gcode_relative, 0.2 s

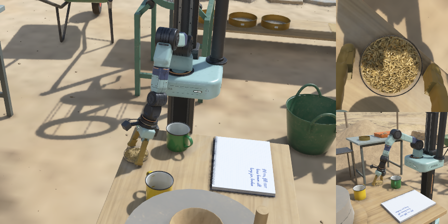R 387 -106 18, 14 -31 -94, -91 -42 0, 100. Camera 1607 172 951, -85 -12 -52, -15 99 3

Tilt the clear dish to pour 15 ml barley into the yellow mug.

G91 G1 X-0.4 Y-0.2 Z-0.1
